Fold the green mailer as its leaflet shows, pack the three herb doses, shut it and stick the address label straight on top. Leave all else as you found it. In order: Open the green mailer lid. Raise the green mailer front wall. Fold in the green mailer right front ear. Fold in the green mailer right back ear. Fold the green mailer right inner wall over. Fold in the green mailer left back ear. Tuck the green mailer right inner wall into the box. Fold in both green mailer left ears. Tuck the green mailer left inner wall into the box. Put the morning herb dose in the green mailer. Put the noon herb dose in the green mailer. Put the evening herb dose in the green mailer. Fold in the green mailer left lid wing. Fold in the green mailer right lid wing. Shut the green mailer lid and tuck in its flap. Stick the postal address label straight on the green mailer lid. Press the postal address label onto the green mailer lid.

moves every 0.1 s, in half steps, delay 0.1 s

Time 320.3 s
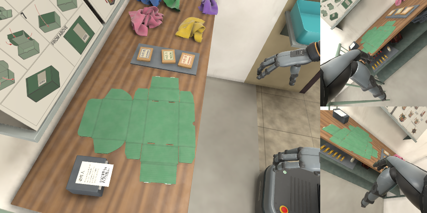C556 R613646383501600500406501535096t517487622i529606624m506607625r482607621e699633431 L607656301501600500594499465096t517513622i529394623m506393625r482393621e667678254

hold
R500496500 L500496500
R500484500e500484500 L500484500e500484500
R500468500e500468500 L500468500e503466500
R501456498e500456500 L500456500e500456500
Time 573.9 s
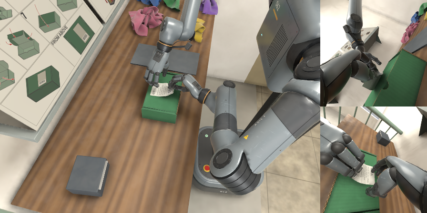C556 R502673403505600507441509420049t517514624i527580625m506580625r484580621e550572486 L516673396425560527535571439000t516457623i524447624m506447624r487449621e544619288

R503528500 L500500500
R502522501
R502520501
R503524502
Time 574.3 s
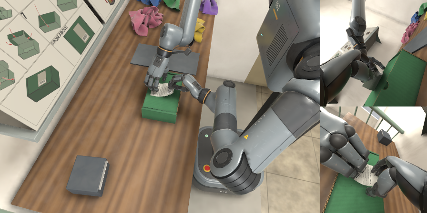C556 R502678402504600506441508420048t517514624i526578625m506578624r484580621e549578485 L516673396424560527535571439000t516457623i524447624m506447624r487449621e544619288

hold
R504522505i500503500m500503501
hold
Ri500504501m500504501
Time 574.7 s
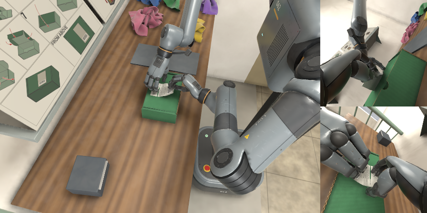C556 R502678402503600505441506419047t517514624i526577624m506577623r484580621e550580486 L516673396424560527535571439000t516457623i524447624m506447624r487449621e544619288

Ri500505501m500505502
R504522505
R504524505m500506502
Ri501506501
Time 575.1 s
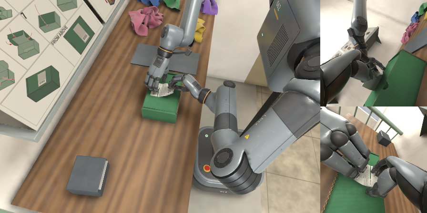C556 R502678402503600505441506419047t517514624i526577624m506577624r484580621e550580486 L516673396424560527535571439000t516457623i524447624m506447624r487449621e544619288

Rm500507502
Ri501507501
hold
Rm500508503 Lt501496499i500503499m500501500
Ri501508502 Lt500499500i500501500
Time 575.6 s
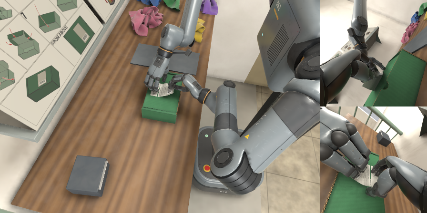C556 R502678402503600505441505420047t517514624i526578624m506578624r484580621e550580486 L516673396424560526535571439000t516457623i524447624m506447624r487449621e544619288

Rm500508503 Lt500501500i500499500m500499500
Rm500509502 Lt500501500i500499500r500498500
Ri501509500m500509502 Lt500502500i500498500m500498500r500497500
Lt501502500i500497500m500497500r500497500
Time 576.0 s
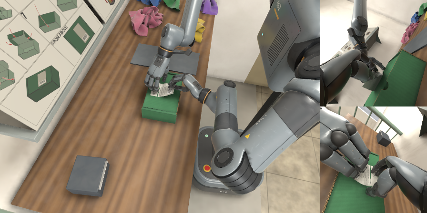C556 R502678402503600504441505420048t517514624i526578625m506579625r484580621e550580487 L517673396424560527535571439000t515459624i524446624m506446624r487448621e544619288

Ri501509500 Lt501507499i501494500m500494500r499493500
Ri501509500 Lt501510499i501493500m500493500r499492500
Ri501510500m500509502 Lt501510499i500495500m500496500
Lt502509500m500498501
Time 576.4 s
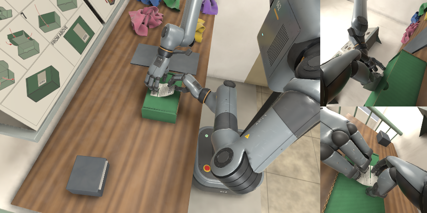C556 R502678402503600505441505419049t517514624i526579625m506579624r484580621e550580487 L516673396424560527534571439010t515466623i525439624m506439624r486440620e544619288

hold
hold
Lt502502500
Ri501507500 Lt501500501
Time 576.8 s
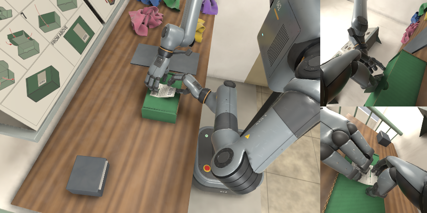C556 R502678402502600505441505419050t517514624i527581625m506579624r484580621e550580487 L517673396424560527535571439018t517473623i525438624m506438625r486438621e544619288

Lt500497501
Ri501506500 Lt499496501
Rm500509503 Lt499496500
Ri500505501 L493502500
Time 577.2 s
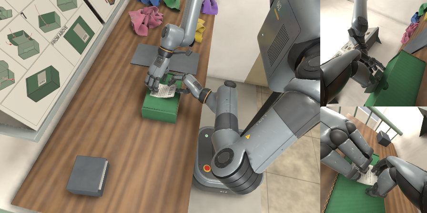C556 R502678402502600505441505419050t517514624i527581625m506580624r484580621e550581487 L517673396424560527535571439016t517470624i525438624m506438625r486438621e544619288

L488504499
hold
hold
Ri500504500
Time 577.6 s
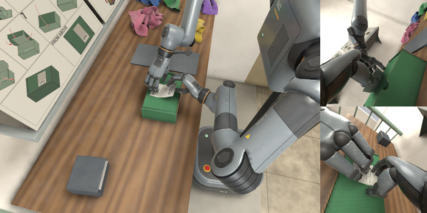C556 R502678402502600505441505419050t517514624i527581625m506579625r484580621e550580487 L516673396424560527535571439015t517469624i525438624m506438625r486438621e544619288

hold
hold
Rm500510502 L502502497
L511502495
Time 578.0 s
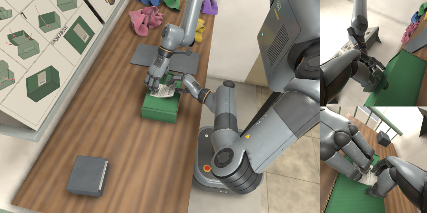C556 R502678402502600505441505419050t517514624i527581625m506579625r484580621e550581487 L516673396424560527535571439014t517469624i525438624m506438625r486438621e545619287

Ri500503500 L515502496
L515500496
L514500495
L514502495
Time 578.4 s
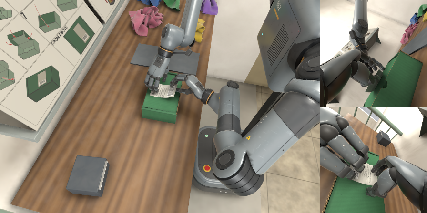C556 R502678402502600505441505419050t517514624i527581625m506579624r484580621e550581487 L520673395424560527535571439014t517469624i525438624m506438625r486438621e546620287

Ri500502500 L515502496
L514502498
L507502498
Rm500511503
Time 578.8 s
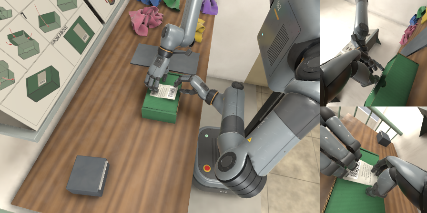C556 R502678402502600505441505419050t517514624i527581624m506579624r484580621e550581487 L524673394424560527535571439014t517469624i525438624m506438625r486438621e547621286

Ri500501501
hold
hold
R501526506505496494500
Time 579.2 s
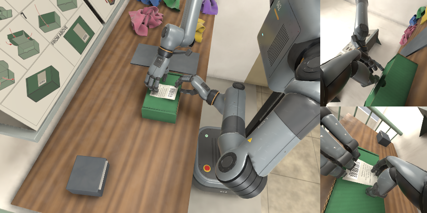C556 R502678402502600505441505420050t517514624i527581625m506579624r484580621e550581487 L524673394424560527535571439014t517469624i525438624m506438625r486438621e547621286

R500526507506492495500i500501500
R500526510506492495500
R500526510505490494500
R500526510506490495500i500499500m500511502
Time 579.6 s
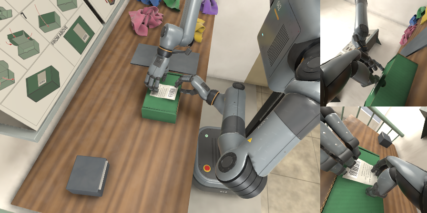C556 R502678402502600505445505417050t517514624i527582625m506580625r484580621e550579486 L524673394424560527535571439014t517469624i525438624m506438625r486438621e547621286

R500526510506492495500i500498500
R500526510i500497500
Ri500496500
Ri500495500
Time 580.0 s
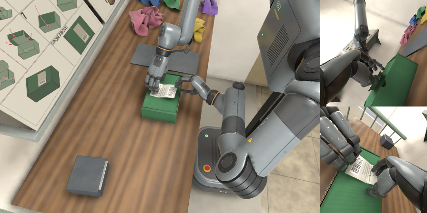C556 R501678403502600505450505414051t517514624i527583625m506580624r484580621e548576484 L524673394424560527535571439014t517469624i525438624m506438625r486438621e547621286

R501526508506500495500
Ri499494500m500511503
Ri499493500 L497502500
R502526507506504495500 L514502495500498500500
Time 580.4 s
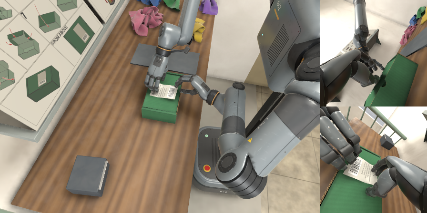C556 R501678403501600505450505413051t517514624i527583625m506580624r484580621e548576484 L524673394424560527535571439014t517469624i525438624m506438625r486438621e547621286

R504526505505508494500i499493500 L531500491503496500500
R504526505506510492500i499493500 L529500491511490498500
R505526504508510493500 L516504492520480497500e523536512
R503526502506512495500 L508506493524476498500
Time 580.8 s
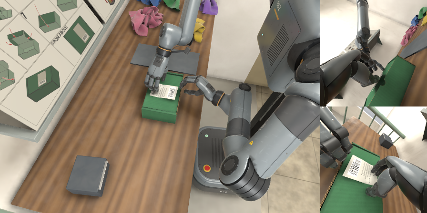C556 R502678403502600505447505416049t517514624i526578625m506580624r484580621e549577485 L530672392423559526537573443014t517469624i525438624m506438625r486438621e551624285

R503526502505512494500 L505506494526474499500
L506506492526474499500
Ri500500499 L506506492526474499500
Ri500501500 L501508491526474499500
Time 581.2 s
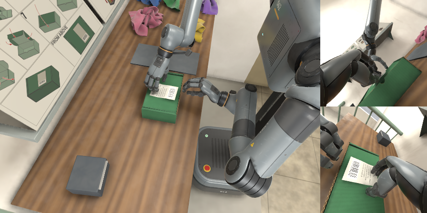C556 R502678402502600506441506419047t517514624i526576625m506580624r484580621e550581486 L532673390419555521548582469014t517469624i525438624m506438625r486438621e559636290

Ri500502500 L503510490524476498500
Ri500503500 L506528468516484492500e524514498
Ri500503500 L510548445505492486500e516492475
Ri500503500 L493564455497498483500e508488479
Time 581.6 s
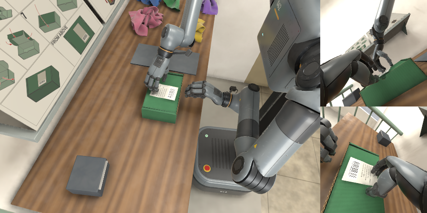C556 R502678402502600506441506419049t517514624i526577624m506580624r484580621e550581486 L534678384419556517554583489014t517469624i525438624m506438625r486438621e565639289

Ri500503500 L474568481496500482500e498496496
L466548500497500488500
Ri500503501 L468518506499500494500
L479504505
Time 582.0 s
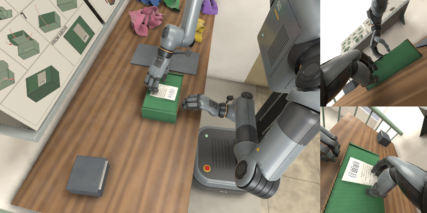C556 R502678402502600506441506419049t517514624i527579624m506580624r484580621e550581486 L530689380424563515562577488014t517469624i525438624m506438625r486438621e564638289

hold
hold
hold
hold
hold
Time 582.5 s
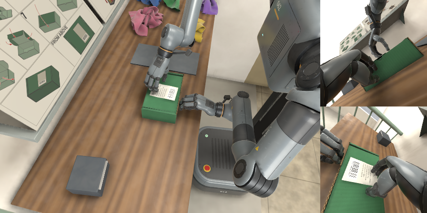C556 R502678402502600505441506419050t517514624i526579625m506581625r484580621e550581486 L529689381424564515562577488014t517469624i525438624m506438625r486438621e564638289

L497502500
hold
Rm500509503
Ri500503500
L497502500
R506524505
R516520502m500508503
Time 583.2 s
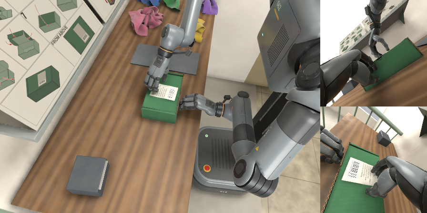C556 R502678402502600506441506419050t517514624i527580625m506581625r484580621e550581487 L529689381424564515563577488014t517469624i525438624m506438625r486438621e564638289

R524520500
R531518498i500499500
R534518498i500498500m500505502
R532518496m500502502 Lm500499500
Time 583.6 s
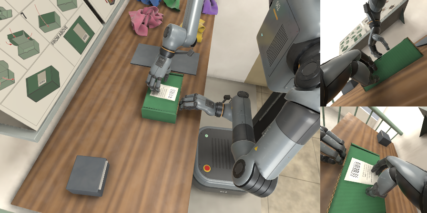C556 R505677402502600506440506420053t517514624i527581625m506586626r484580621e552582489 L529690381425564515563577488014t517469624i525438624m506439625r486438621e564638289

R532518496m500499501
R532516496m500497501
R531516498m500496501
R528516498m500495500
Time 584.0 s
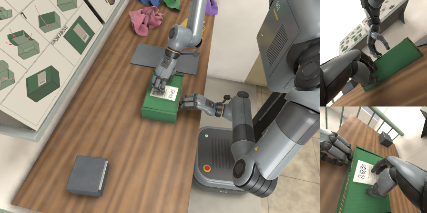C556 R510677401502600506440506420053t517514624i527580625m506587626r484580621e553583490 L529690381425564515563577488014t517469624i525438624m506439624r486438621e564638289

R530516497m500494500
R531516498m500494500 Lm500498501
R528514498m500495500
R528512498
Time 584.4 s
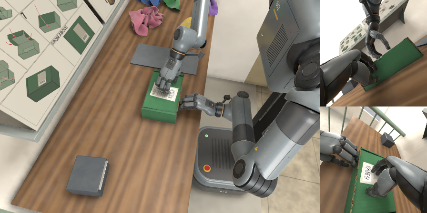C556 R515678400503600506441507420051t517514624i527580625m506582625r484580621e555585491 L529690381425564515563577488014t517469624i525438624m506439624r486438621e564638289

R528512498m500497501
R527512500i500499500
R523512499m500500501
R514512501 Lm500498500
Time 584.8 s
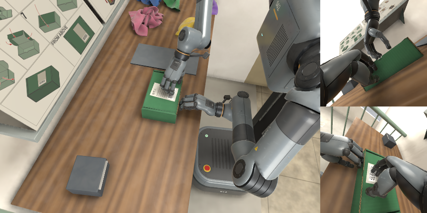C556 R520678399503600506441507420048t517514624i527580625m506577625r484580621e556587492 L529690381425564515563577488014t517469624i525438624m506438625r486438621e564638289

Rm500502501
Rm500503500
hold
R502504504m500504501 Lm500497501
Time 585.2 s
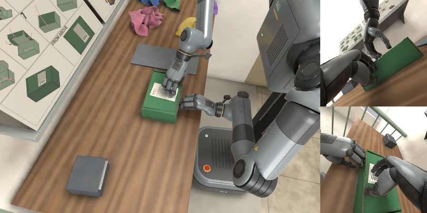C556 R521678399503600506441507420048t517514624i527580625m506577624r484580621e556587492 L529690381425564515563577488014t517469624i525438624m506439624r486438621e564638289

R495484506503498492500i500499500
R472474512
R441482514m500500499
R432500515
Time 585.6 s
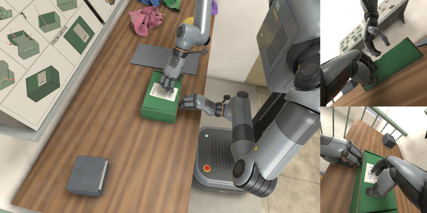C556 R517675400507600507442510419050t517514624i526579625m506581626r484580621e555582492 L529690381425564515563577488015t517469624i525438624m506437625r486438621e564638289

R453514510
R474520506i500501500 L506496492t500505500i501495501m500494501r499494500
R480516503 L520484475500500497500t500511500i501489501m500488500r499490500
R479510505 L520474455498504493500t500515500i501485500m500486499r499487500
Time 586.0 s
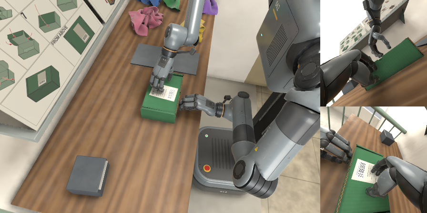C556 R507678402507599507442510419049t517514624i527579625m506578624r484580621e551580488 L531688378425565515563576487026t517474624i525433625m506430625r486433621e564637287

R475510507 L493466435498510486500t500517500i502483500m500486499r499485501
R471504509e488486486 L469462423498516479500t500518500i502483500m500485500r498483501e477384419
R474490508m500503502 L462462420498516476500t500516500i501485500m500486500r499485500
R482484504m500503502 L469468438499512482500r499489499e511390437
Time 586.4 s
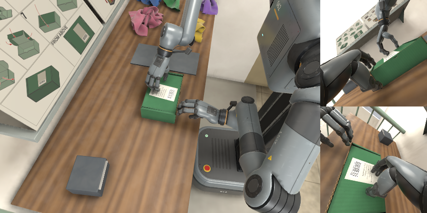C556 R501677404507599508442510419049t517514624i527580625m506579624r484580621e549577485 L527680363437575521572567479068t517495624i527411625m506411625r484412622e562614270

R494488501 L488482472499506492500e536456464
Rm500499500 Lr500498500e549504481
Rm500499499 Le552520486
L499500502e554520487
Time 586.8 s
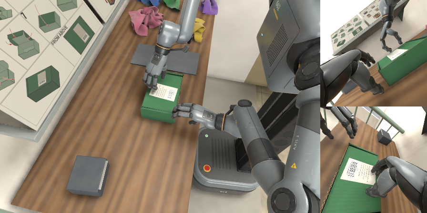C556 R501675404507599508442510419050t517514624i527580625m506580625r484580621e549575485 L526678359440577522574564477076t517500624i528407625m506407624r483407621e568608265

L499500502502500501500e554520490
R500500500 Le555520493
Le558520495
Le558520498
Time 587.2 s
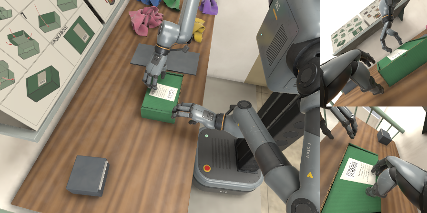C556 R501675404507599508442510419050t517514624i527580625m506580624r484580621e549575485 L525678359440577523573564477076t517500624i528407625m506407624r483407621e580613263

L499500502e559522501
L499500502e562522503
Le566522508
Le568522512
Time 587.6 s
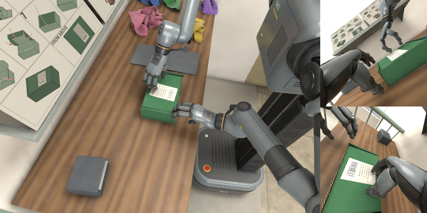C556 R501675404507599508442510419050t517514624i527580625m506580624r484580621e549575485 L525678359440577523574564477076t517500624i528407625m506407624r483407621e593617263

Le570522516
L499498502e571524522
Le572524527
R501496506500502500500t500496500i500504500m500504500r500504500 L496496492501502498500e554506514
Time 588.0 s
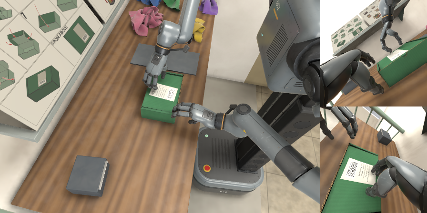C556 R501675404507599508442510419050t517514624i527580625m506580624r484580621e549575485 L525678359440577522574564477076t517500624i528407625m506407624r483407621e608622266

R507480520500504500500t500490500i501509500m500509500r499509500 L484484464500508490500e527468487
R513468537497506500500t500485500i501514500m500514500r499514500 L473470438497514483500e503434462
R522474561494510501500t500485500i501514500m500516500r499516500 L468462425497516480500e462394443
R534484582493514500500t500485499i501512500m500515500 L469462428498516479500e432370443
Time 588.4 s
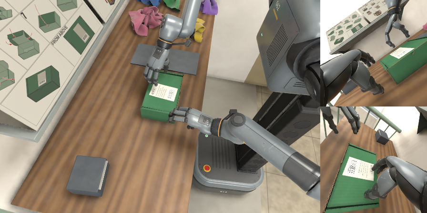C556 R503671410507600506439509422074t517502624i528592625m506592625r483592621e553572489 L522674349449582526577557471076t517500624i528407625m506407624r483407621e615616264

R540488591494516498500m500510500r499508500 L481476459498510486500e451412469
R542488595494516498500i500504500r499506500 L493490490e481470491
R543488593493514500500i500503500r500504500 Le498498499
R542488588493514500500
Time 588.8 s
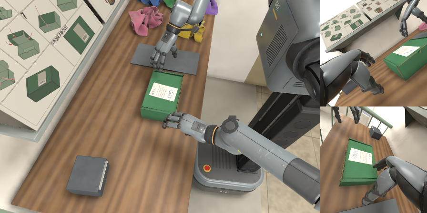C556 R513667432507600499429504430096t517490623i529603625m506604625r482604621e577567504 L518669342458586528579550465076t517500624i528407625m506407624r483407621e605598257

R541488587494516498500
R536488583496516499500i500501500
R521494553
R507500518498502499500
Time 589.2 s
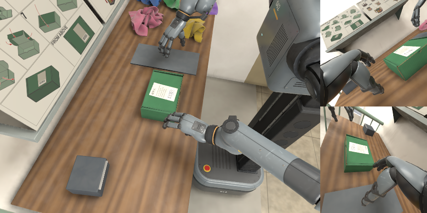C556 R520665448506600494422501437096t517490623i529604624m506604625r482605621e595564508 L518669342458586528579550465076t517500624i528407625m506407624r483407621e605598257

hold
R497500498
hold
hold
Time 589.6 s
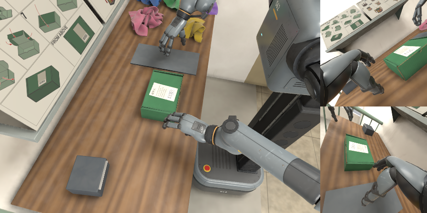C556 R520665448507600494422502437096t517490623i529604624m506604625r482605621e595564508 L518669342458586528579550466076t517500624i528407625m506407624r483407621e606598257

hold
L503500500
R500498500 L503498500
R500498500
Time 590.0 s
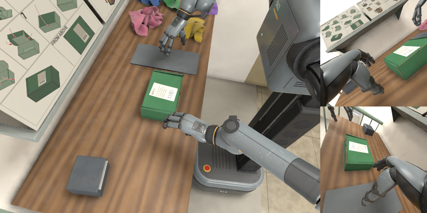C556 R520665448507600494422502437096t517490623i529604624m506604625r482605621e595564508 L519669342458586528579550466076t517500624i528407625m506407624r483407621e606598257

hold
L502500501
hold
R494500491503498500500t500502501i500497501m500497500r500497500
R480504453504492501500t500507501i499491501m500491500r501492500
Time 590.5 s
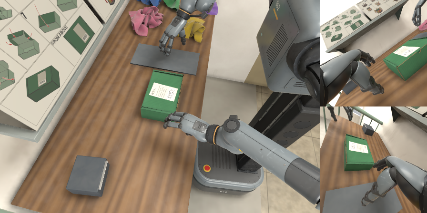C556 R520665449507600494422502437096t517490623i529604624m506604625r482605621e595564508 L519669342458586528579550466076t517500624i528407625m506407624r483407621e606598257

R466510418506486499500t500512501i499488500m500488500r501489500
R457512402508484499500i499491499m500488500r501489500
R456510401507484500500t500497499i499492499m500488500r501489500
R457510402507482500500t500484495i499489500m500488500r501489500
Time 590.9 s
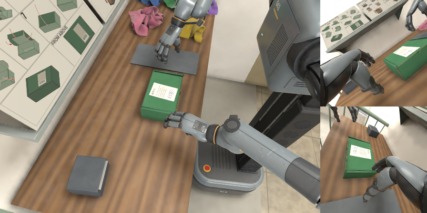C556 R512667431508600500429506430072t517502626i528590625m506590625r483591621e573568502 L519669342458586528579550466076t517500624i528407625m506407624r483407621e606598257

R460510402507482500500t500489498i499495500m500495500r501490500
R460508402506484502500t500501501i500495500m500495500r500495500
R462512403506488502500t500508502i500497500r500497500
R469518406t500508501m500498500
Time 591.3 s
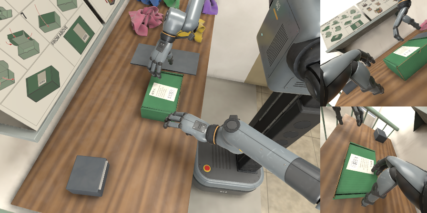C556 R504669412508599506438510422076t517490623i527583625m506582625r484581621e557571492 L519669342458586528579550466076t517500624i528407625m506407624r483407621e606598257

R477524416t500510500
R488532452t500511500i500499500
R498536486t500511500
R502532504t500511500
